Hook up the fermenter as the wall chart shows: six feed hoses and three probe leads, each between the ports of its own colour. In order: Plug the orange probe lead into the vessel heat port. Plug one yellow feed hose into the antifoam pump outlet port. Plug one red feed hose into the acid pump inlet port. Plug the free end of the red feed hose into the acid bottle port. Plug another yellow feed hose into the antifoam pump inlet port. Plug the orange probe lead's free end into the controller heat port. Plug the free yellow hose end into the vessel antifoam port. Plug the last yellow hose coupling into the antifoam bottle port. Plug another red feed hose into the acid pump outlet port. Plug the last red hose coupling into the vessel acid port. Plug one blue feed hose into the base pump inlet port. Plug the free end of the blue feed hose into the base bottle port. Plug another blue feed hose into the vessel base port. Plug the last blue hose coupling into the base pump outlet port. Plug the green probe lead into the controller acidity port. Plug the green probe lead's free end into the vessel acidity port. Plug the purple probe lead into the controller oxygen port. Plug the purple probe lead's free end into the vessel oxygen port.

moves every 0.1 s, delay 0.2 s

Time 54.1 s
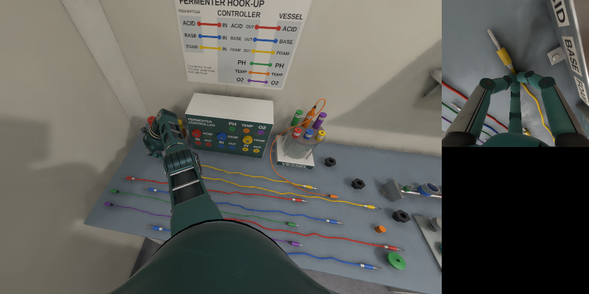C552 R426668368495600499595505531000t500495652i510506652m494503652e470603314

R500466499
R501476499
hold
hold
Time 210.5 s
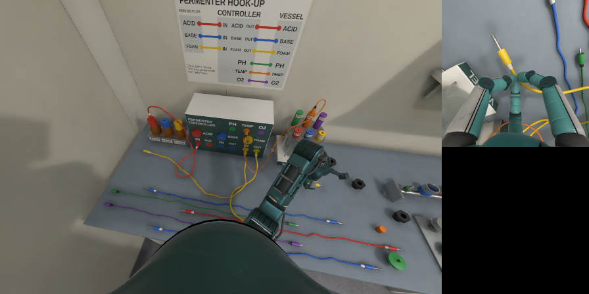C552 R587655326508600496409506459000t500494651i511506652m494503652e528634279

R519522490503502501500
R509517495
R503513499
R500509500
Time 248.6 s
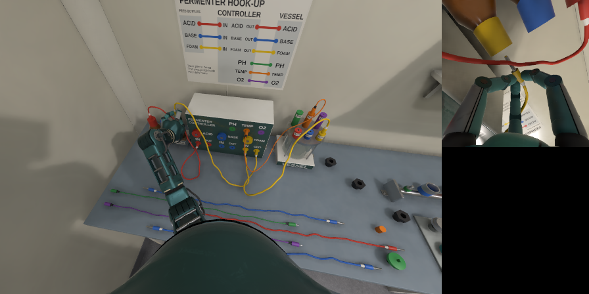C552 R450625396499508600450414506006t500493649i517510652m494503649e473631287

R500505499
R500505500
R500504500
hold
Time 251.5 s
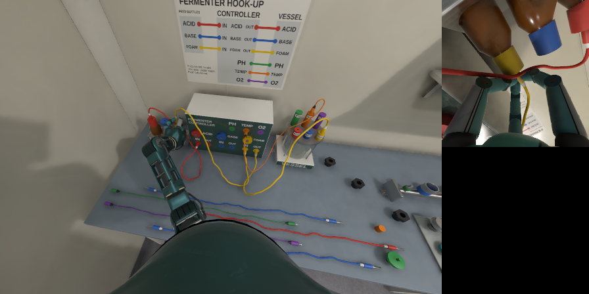C552 R449634396500506600450413505004t500495648i517510652m494503649e474633286

R500500500t500512492i472484481m520489484
Rt500496500i488493494m502499497
Rt500485504i501500500m488507503
Rt500483505i502501501m486508504
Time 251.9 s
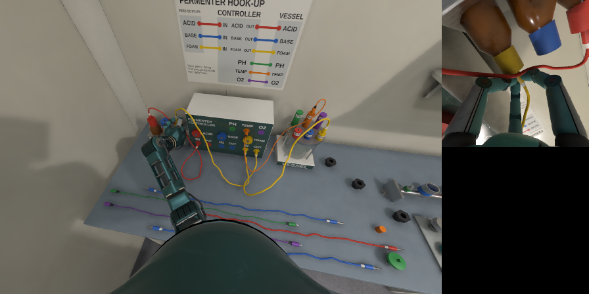C552 R450634395499508600450414507005t500494648i517510652m494503649e474633284

Rt500483505m485508505
Rt500485504i502501501m493504502
Rt500485503i502501500m499501500
R500506503500500499500t500485504i502501500
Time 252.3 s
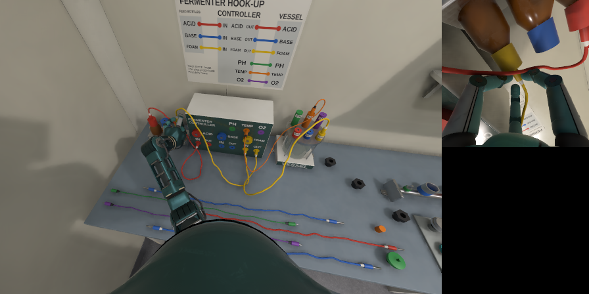C552 R450633395499507600450414506021t500485650i518510652m482510652e474633285

R500504504501500494500t500485504
R499501505503500490500t500492504i499499501m503498500
R499502504502500493500t500500502i496498500m505497500
Rt500505500
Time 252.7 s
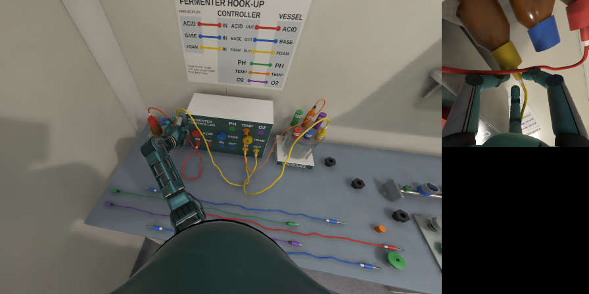C552 R450632396500506600446416505028t500478651i519511652m480511653e473633286

R499502501t500506500i499500500m505497500
Rt500506500m505497500
Rt500505500m505497500
Rt500506500m505497500
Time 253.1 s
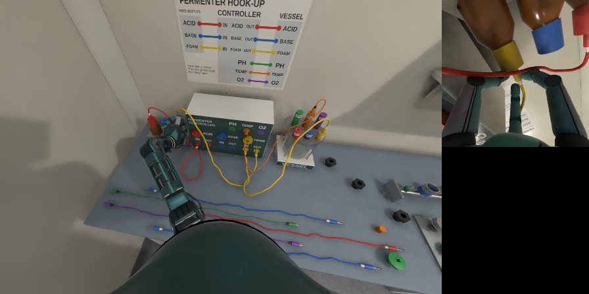C552 R450632396500504600441419503022t500480653i518510653m485509653e473633285

Rt500506500m505497500
Rt500506499m501499499
Rt500504498i495497498m505497497
Rt500509495i486492494m513493493
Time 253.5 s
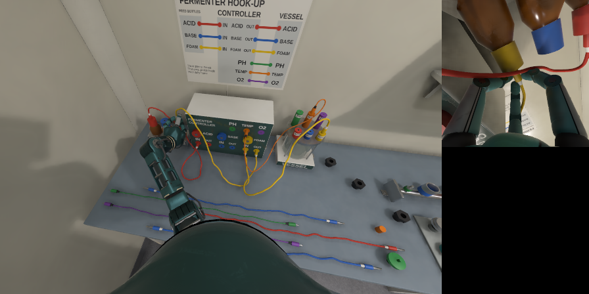C552 R450632396500504600441419504014t500487653i518511653m490506653e473633285

Rt500514492i480488489m519489488
Rt500515492i479488488m519489487
Rt500514492i478487487m519489486
Rt500516491i475486485m521488484
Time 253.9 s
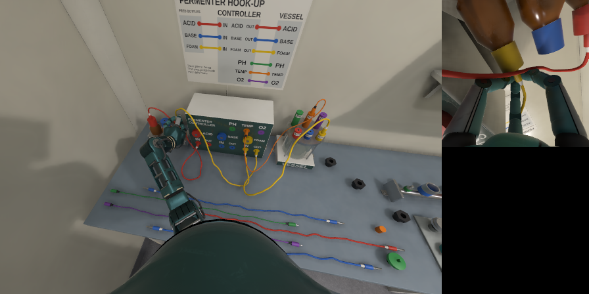C552 R450632396500504600442419503008t500490651i517510653m494504652e473633285

Rt500517490i473484483m523487482
Rt500518489i472484482m524486481
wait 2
R500505500t500526481i463478469m533481468
R500508500t500530477i459476463m536479461
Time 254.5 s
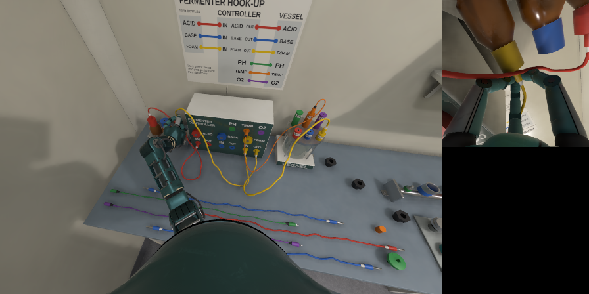C552 R450632396500504600441419503006t500492651i517510653m495503651e473633285

R500512498m537479461
R500515498499500499500i458476462
R500515499
R500513500
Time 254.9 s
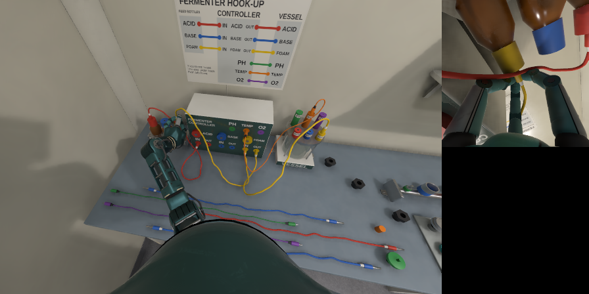C552 R450633397500502600442419502005t500493650i517510652m495503651e473633285

R499513500
R498513500
hold
hold
R499505500t500525481i461478467m533481466
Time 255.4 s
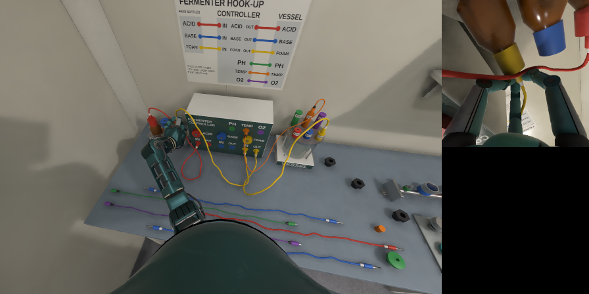C552 R449633397500502600442419501005t500493650i517510652m495503651e473633286

R500499500t500510492i476486484m517490485
R500498500t500491500i496497497m494504499
R500497499t500484502i504502500m485509502
R500494498t500483503m483510503
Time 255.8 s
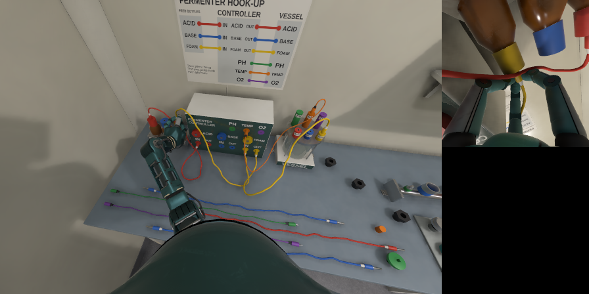C552 R450633396500504600441419503005t500492650i517510652m495503650e473633285

R501492495t500486503i504502501m484509503
R501493490t500496501m495503501
R500494486t500501500
R499492485t500503500i500500499m503499500
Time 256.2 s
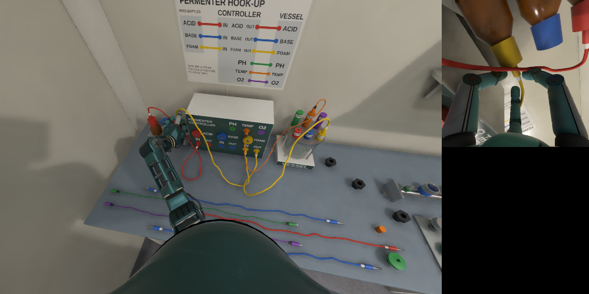C552 R450630395500504600441419503032t500475652i520511652m479512652e473633285

R500492486i499500500
R501495492
R500498497t500501500
R500500500
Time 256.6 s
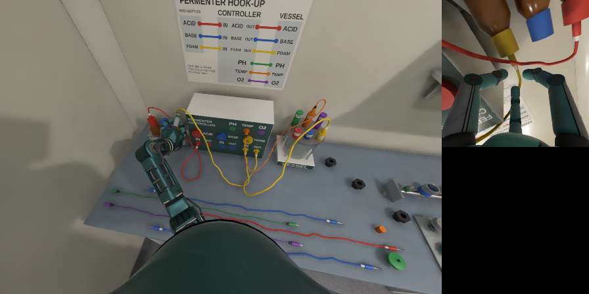C552 R450627388500504600441419503031t500476653i521512652m479512653e474635281

hold
hold
hold
R500492494t500495500i504503500m496503500
R500485489t500491500i508505500m492505500
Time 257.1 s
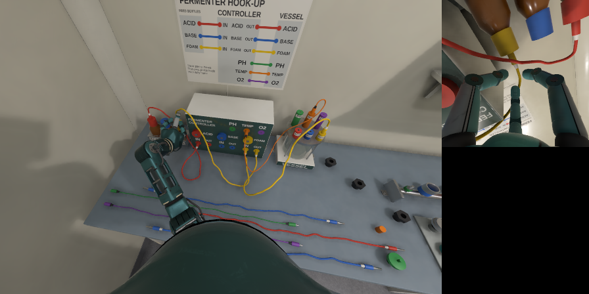C552 R450627388500504600441419503030t500477653i520512653m480512653e474635280

R500489492
hold
hold
hold
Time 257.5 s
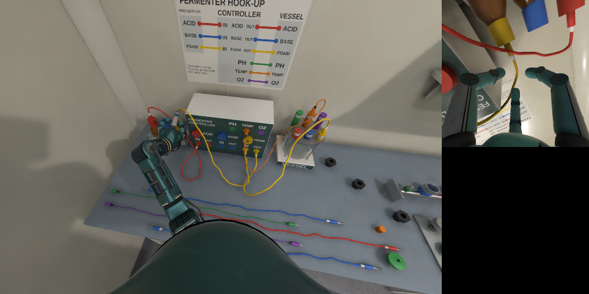C552 R450623385500504600441419503042t500470653i525515653m475515653e474636279

hold
hold
R498500491
R496500481t500503500i497498500m503498500
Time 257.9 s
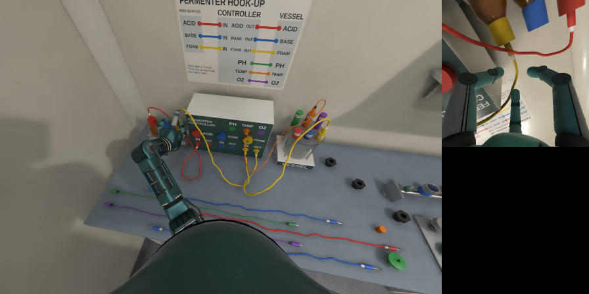C552 R450623385500504600441419503049t500468653i528516653m472516653e474636279

R495497473499499497500t500507498i491495497m509495497
R494494468499498494500t500502500i498499500m502499500
R496492467497497490500
R499491470496497487500
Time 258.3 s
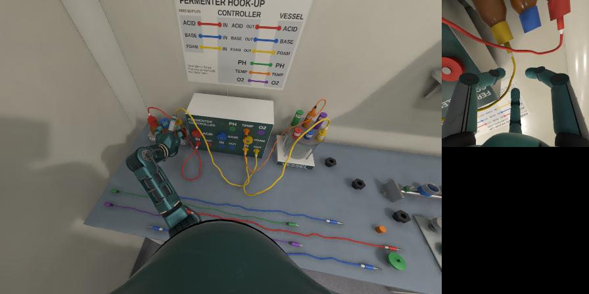C552 R449623378499505600440420504042t500471652i525515652m475515652e474638275

R503491475495496484500
R507494480495496483500
R510496484495496483500
R512497488494496484500
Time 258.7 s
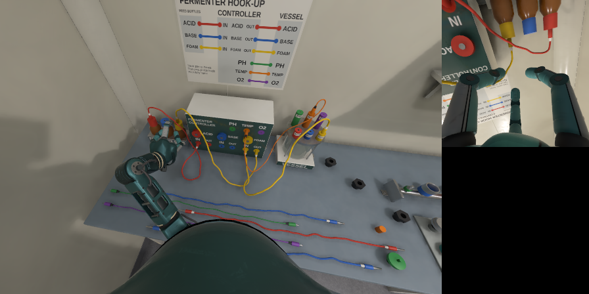C552 R448619365496511599425434504043t500471653i526515653m474515653e474640270

R513499491494496484500
R514500494495496483500
R515500495495497483500
R515500495495497483500
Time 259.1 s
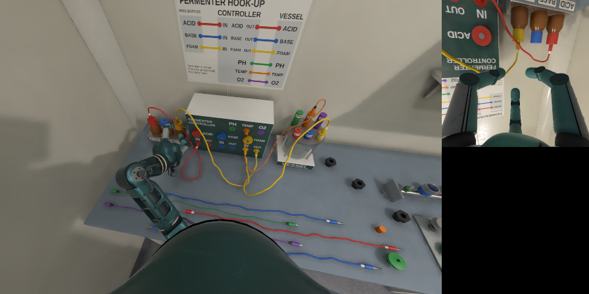C552 R453618359493521597411455504043t500471653i526515653m474515653e476641267

R515500494494496483500
R516500494494496483500
R516500494495496483500
R516499493495496483500
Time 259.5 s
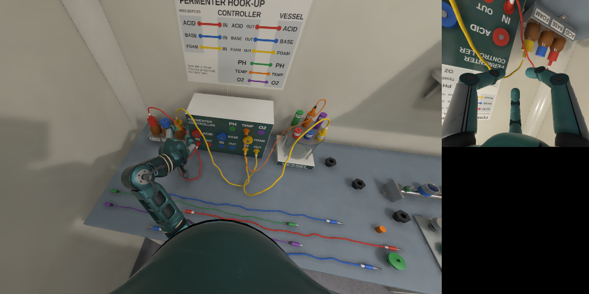C552 R459618356494531595402480501043t500471653i526515653m474515653e478642266

R517499492494496484500
R518500493494496484500
R519501495494497483500
R519502497494497483500
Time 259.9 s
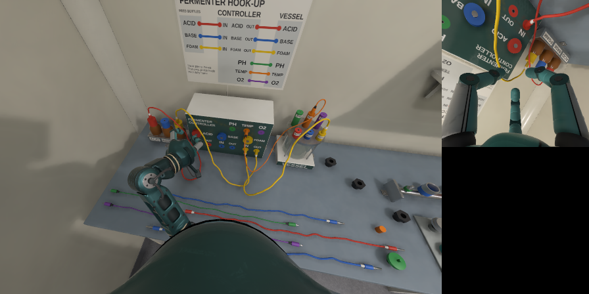C552 R468618352498542591400508494043t500471653i526515653m474515653e481643264

R519504502494496484500
R519507507494497484500
R516509510495498486500
R512509511496498490500
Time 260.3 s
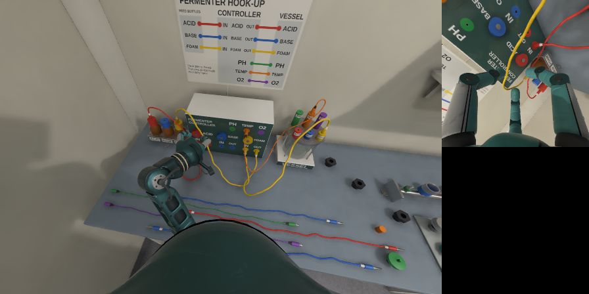C552 R477620352505550586406532486043t500471653i526515653m474515653e484644263

R507505507498499494500
hold
hold
hold
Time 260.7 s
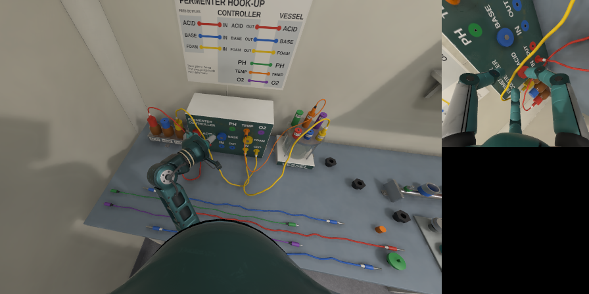C552 R481623356510554584412543483043t500471653i526515653m474515653e486644263

R500503505t500503500i497498500m503498500
R501506510t500502499i497498499m503498499
R501509514t500506498i493496497m507496497
R501510516500499501500t500501500i499499500m501500500
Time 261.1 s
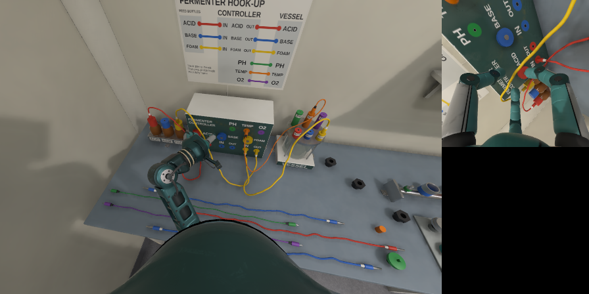C552 R481624357510554584412543483040t500472652i525514653m475514653e486644264

R502509515t500503500i496498499m503498499
R502508511t500499501i501501501m499501501
R501504506t500501500i498499500m502499500
Rt500504498i495497498m506497498
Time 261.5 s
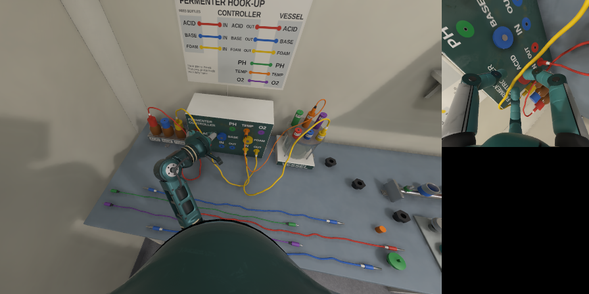C552 R482628363509554584411543482033t500475652i521512652m478512651e487644265

Rt500501500i499500500m501500500
Rt500503499i496498499m503498499
Rt500501502i499500502m500500502
Rt500502501
Rt500502501i498499501m502499501
Rt500505500i496498500m504498500
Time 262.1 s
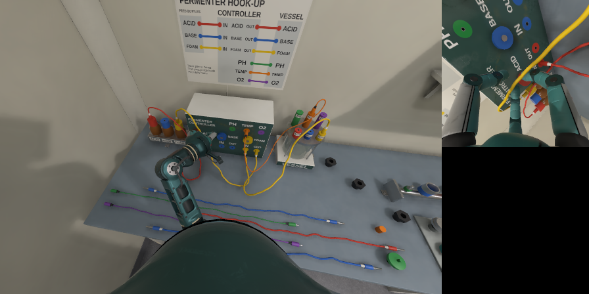C552 R482629364509554584411543482025t500478652i517510652m482510652e487644266

Ri496498500m504498500
Rt500505500i496498500m504498500
Rt500505500i496498500m504498500
Rt500505500i496498500m504498500
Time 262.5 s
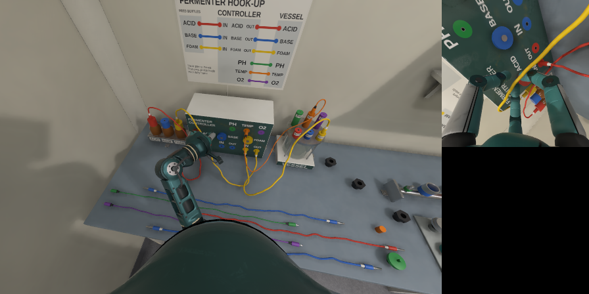C552 R482629364509554584411543482017t500483652i514508652m485509652e487644266

Rt500505500i496498500m504498500
Rt500505500i496497500m504498500
Rt500505500i496497500m504497500
Rt500505500i495497500m505497500
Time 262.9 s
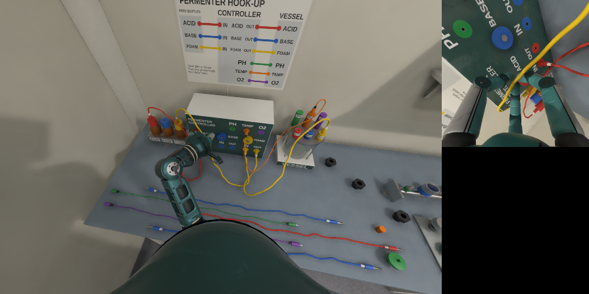C552 R482629364509554584411543482006t500489652i510506653m489506653e487644266

Rt500506500i495497500
Rt500502499i493496499m507496499
Rt500504498i495497497m505497497
Rt500508496i490494494m510494495
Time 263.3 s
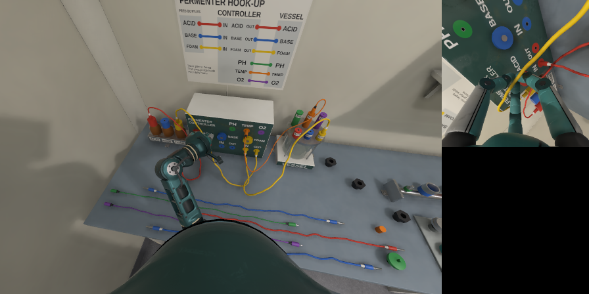C552 R482629364509554584411543482003t500492654i508505654m491505654e487644266

Rt500512495i487493492m513493492
R498501500t500513494i485492491m515492491
R492501497
R485502495
R478502493
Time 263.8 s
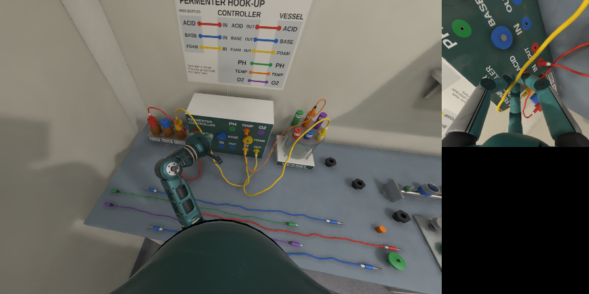C552 R482629364509554584411543482000t500494653i506503653m493504653e487644266

R474503491
R472503490
R473505490
R478508491
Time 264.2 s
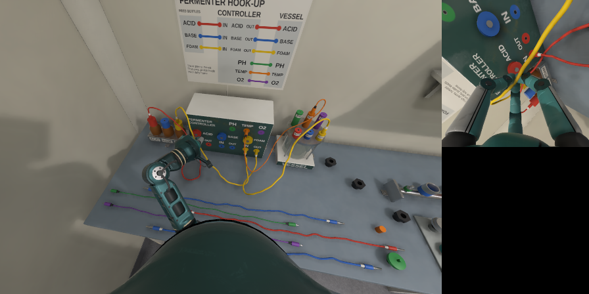C552 R471630361509553584411543482000t500494653i506503653m494504653e484644265

R484513491
R493520491
R500525491
R503527492
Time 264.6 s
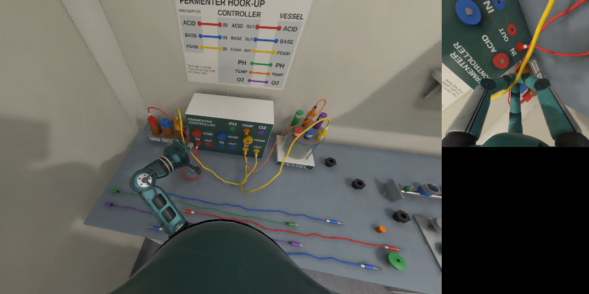C552 R463635356509553584411543482000t500494653i506503653m494504653e481643263

R504527492
R504523493
R503518494t500511494m512493492
R502510497t500502497i495497495m505497495
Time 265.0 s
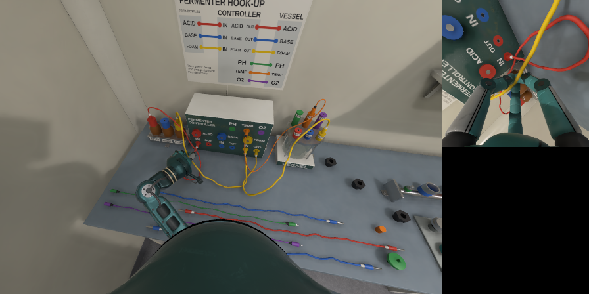C552 R464646353509553584411543482000t500494653i506503653m494504653e486646257

R501503499t500487499i510506499m490506499
Rt500477500i520511500m480511500
Rt500476500i521512501m479512501
Rt500486500m486508501
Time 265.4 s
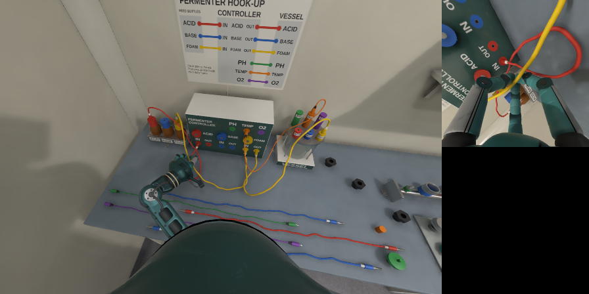C552 R465650352509554584411543482007t500487652i509505652m490506651e488646255

Rt500496500
Ri502501500
R500499499t500498500i503501500m498501500
R499496494m497501500
R498493488
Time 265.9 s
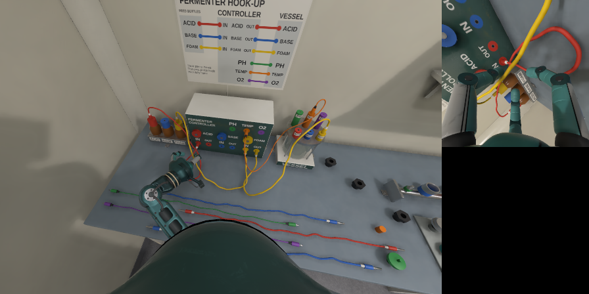C552 R465650352509554584411543482046t500468653i527516653m473516652e488646255

R498489482
R498486478
R498486478
R498488481
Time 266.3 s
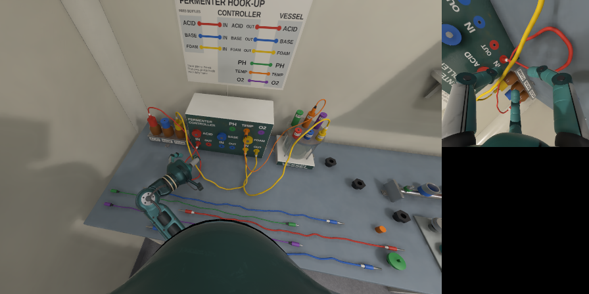C552 R464647347509554584411542482051t500466653i529517653m471517653e489647253

R499493490
hold
R500500500
hold
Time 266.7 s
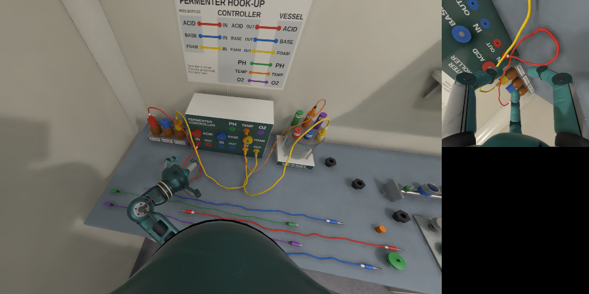C552 R463642339509553584411542482051t500466653i529517653m470517653e490647251

hold
R500497500e500497500
R500492500e500491500
R500486500e500485500
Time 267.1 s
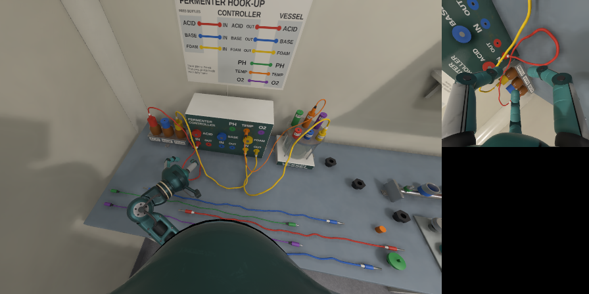C552 R463642339509554584411543482051t500466653i529517653m470517653e490647251

R500481500e499481500
R500477500e498479501
R500474500e497479502
R500476500e498480501
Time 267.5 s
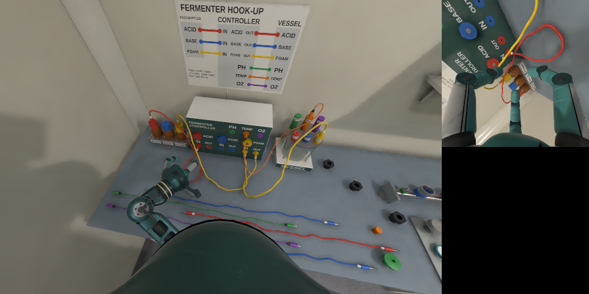C552 R463642339509554584411543482051t500466653i529517653m470517653e489646251

R500479500e499480501
R500482500e500480500
R500481500e500480500
R500482500e500480500
